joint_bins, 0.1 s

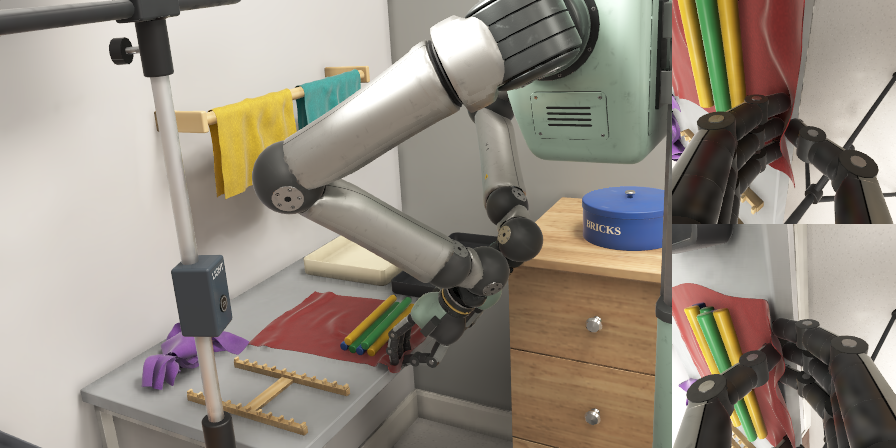R joints 60 20 -133 116 -8 -88 -42, 345 -63 768, 65 2 -76, -76 1 -65, 0, tips 0 -11 145, 23 0 145, 0 6 147, -23 -1 145. L joints 65 19 -145 119 15 -88 127, 345 95 772, 65 1 -76, -76 -1 -65, 0, tips 0 9 145, 23 -4 147, 0 -7 148, -23 -4 147. Torso joints 802. Base. Camera -245 1092 1393, 55 -78 -31, -83 -55 -9

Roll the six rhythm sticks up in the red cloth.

128 128 128 128 128 128 128 0 128 128 128 128 128 128 128 128 128 128 128 128 128 128 128 128 128 128 128 0 128 128 128 128 128 128 128 128 128 128 128 128 128 128 128 128
